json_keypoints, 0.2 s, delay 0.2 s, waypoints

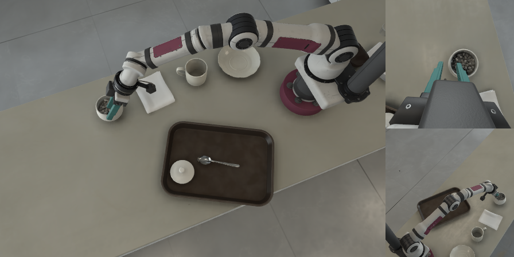R 660 -146 87, 51 -3 -86, -26 -96 -12, 32. Camera 563 330 967, -14 -34 -93, -93 37 0
{"arm": {"points": [599.2, -142.3, 190.0, 667.3, -120.8, 90.0, 653.3, -171.0, 83.5]}}

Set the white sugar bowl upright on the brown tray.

{"arm": {"points": [614.1, -143.0, 163.2, 682.3, -121.6, 63.3, 668.4, -171.8, 56.8]}}
